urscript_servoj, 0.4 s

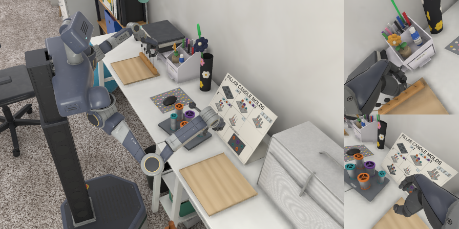R joints 55 65 -58 78 81 -81 -14, 554 -267 202, -13 22 -97, 87 50 0, 48, tips 15 15 124, 24 78 125, 7 79 126, -10 40 66, -22 40 59. L joints 69 69 -57 52 69 -67 -27, 551 580 149, 0 0 -100, -100 -2 0, 5, tips 15 -36 124, 24 -54 126, 6 -57 126, -10 -40 60, -21 -40 54. Torso joints 521. Base. Camera -19 -1336 1323, 26 72 -65, 94 -35 -1
servoj([0.9611, 1.1326, -1.0074, 1.3584, 1.4072, -1.4188, -0.2375]) # right
rq_move(128) # right
set_thumb([0.015, 0.015, 0.124]) # right
set_index([0.024, 0.078, 0.125]) # right
set_middle([0.007, 0.079, 0.126]) # right
set_ring([-0.010, 0.040, 0.066]) # right
set_little([-0.022, 0.040, 0.059]) # right
servoj([1.1973, 1.2052, -0.9996, 0.9002, 1.2030, -1.1607, -0.4772]) # left
rq_move(243) # left
set_thumb([0.015, -0.036, 0.124]) # left
set_index([0.024, -0.054, 0.126]) # left
set_middle([0.006, -0.057, 0.126]) # left
set_ring([-0.010, -0.040, 0.060]) # left
set_little([-0.021, -0.040, 0.054]) # left
set_torso([0.521])
set_base([0.000, 0.000, 0.0000])

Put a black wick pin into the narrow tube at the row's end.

servoj([0.9606, 1.1353, -1.0057, 1.3584, 1.4089, -1.4208, -0.2359]) # right
rq_move(129) # right
set_thumb([0.015, 0.016, 0.124]) # right
set_index([0.024, 0.077, 0.125]) # right
set_middle([0.007, 0.079, 0.125]) # right
set_ring([-0.010, 0.040, 0.065]) # right
set_little([-0.021, 0.040, 0.059]) # right
servoj([1.2046, 1.2384, -1.0020, 1.0517, 1.2415, -1.2619, -0.4333]) # left
rq_move(255) # left
set_thumb([0.016, -0.043, 0.122]) # left
set_index([0.023, -0.050, 0.124]) # left
set_middle([0.006, -0.052, 0.124]) # left
set_ring([-0.010, -0.040, 0.058]) # left
set_little([-0.021, -0.041, 0.052]) # left
set_torso([0.520])
set_base([0.000, 0.000, -0.0001])
